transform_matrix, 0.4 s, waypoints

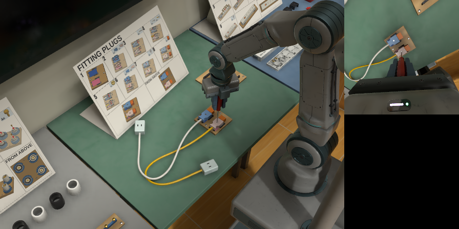R 395 -10 878, 0 0 -100, -53 -85 0, 20. Base. Camera -127 784 1932, 44 -48 -76, -75 -66 -2
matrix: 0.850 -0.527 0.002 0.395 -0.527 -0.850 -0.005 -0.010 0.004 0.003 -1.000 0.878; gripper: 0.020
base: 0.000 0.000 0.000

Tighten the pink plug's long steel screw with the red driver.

matrix: 0.083 -0.997 0.002 0.396 -0.997 -0.083 0.001 -0.010 0.000 -0.002 -1.000 0.878; gripper: 0.015
